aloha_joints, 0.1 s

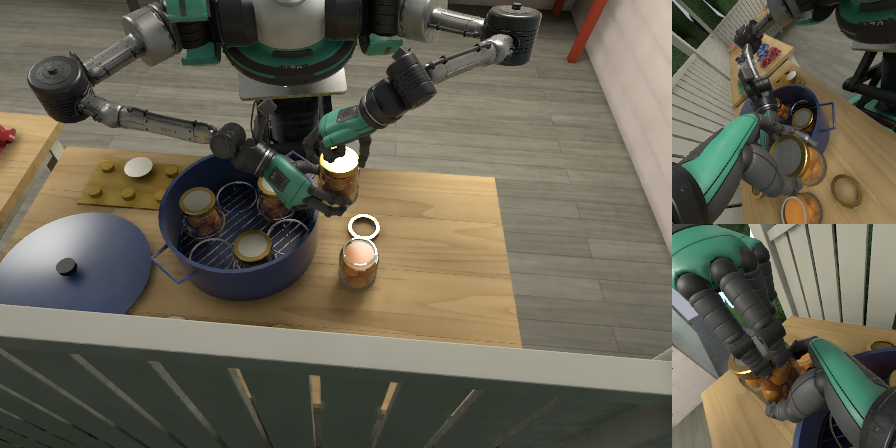R joints 105 54 -95 125 59 -21 95, 489 53 161, -21 82 -54, 97 25 0, 71, tips 14 4 124, 23 91 125, 5 91 125, -10 42 56, -22 42 51. L joints 124 44 -88 99 132 -78 -52, 485 61 239, 0 0 -100, 30 95 0, 66, tips 15 -6 125, 24 -87 126, 6 -88 125, -10 -43 56, -22 -42 51. Torso joints 101. Base. Camera 1079 -38 854, -58 9 -81, 13 99 2
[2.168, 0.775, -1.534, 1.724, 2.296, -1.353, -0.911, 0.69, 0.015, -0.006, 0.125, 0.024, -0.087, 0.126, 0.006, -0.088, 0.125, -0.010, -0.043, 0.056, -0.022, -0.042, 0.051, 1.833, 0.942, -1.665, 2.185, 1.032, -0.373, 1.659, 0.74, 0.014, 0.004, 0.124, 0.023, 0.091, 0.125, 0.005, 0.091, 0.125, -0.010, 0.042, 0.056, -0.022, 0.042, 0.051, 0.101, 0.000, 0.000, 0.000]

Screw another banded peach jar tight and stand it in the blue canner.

[2.121, 0.608, -1.492, 1.521, 2.384, -1.636, -1.308, 0.53, 0.018, -0.049, 0.115, 0.022, -0.068, 0.124, 0.006, -0.066, 0.120, -0.010, -0.043, 0.056, -0.022, -0.042, 0.051, 1.836, 0.943, -1.666, 2.187, 1.038, -0.373, 1.656, 0.59, 0.019, 0.054, 0.112, 0.022, 0.066, 0.124, 0.006, 0.067, 0.121, -0.010, 0.043, 0.056, -0.021, 0.042, 0.052, 0.101, 0.000, 0.000, 0.000]
